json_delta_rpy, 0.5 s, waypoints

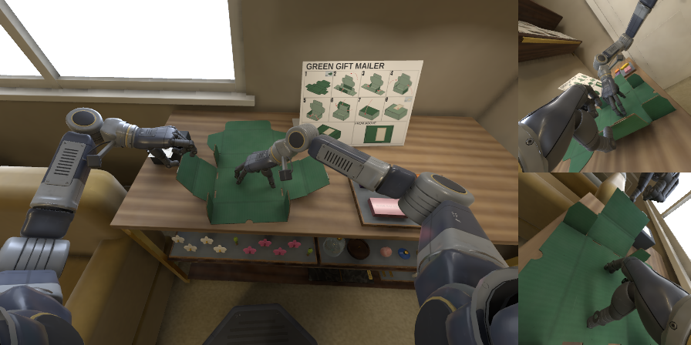R 521 -15 14, 2 3 -100, 23 97 4, 96, tips 16 -11 122, 24 105 124, 6 107 125, -10 41 66, -21 39 60. L 518 180 133, 2 -50 -86, -3 86 -50, 28, tips 16 -17 107, 16 -77 107, 6 -44 75, -9 -40 66, -21 -39 60. Base. Head -3 50. Camera 107 -4 557, 64 -3 -76, -5 -100 0

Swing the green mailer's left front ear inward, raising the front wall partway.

{"right": {"position": {"x": -2.1, "y": -1.0, "z": -14.2}, "rotation": {"roll": -2.0, "pitch": 1.2, "yaw": 0.1}, "thumb": {"thumb_x": 3.2, "thumb_y": 2.9, "thumb_z": 1.0}, "index": {"index_x": 0.0, "index_y": 0.1, "index_z": 0.4}, "middle": {"middle_x": -1.0, "middle_y": 2.0, "middle_z": 1.3}, "little": {"little_x": -0.2, "little_y": 0.0, "little_z": -0.6}}, "left": {"position": {"x": -67.7, "y": -20.4, "z": -9.5}, "rotation": {"roll": 17.8, "pitch": -7.9, "yaw": 0.5}, "grip": 0.30, "thumb": {"thumb_x": 0.0, "thumb_y": 0.9, "thumb_z": 0.0}, "index": {"index_x": -0.1, "index_y": 0.7, "index_z": -0.1}, "middle": {"middle_x": 0.0, "middle_y": 0.0, "middle_z": 0.1}, "little": {"little_x": 0.1, "little_y": -0.1, "little_z": 0.0}}}
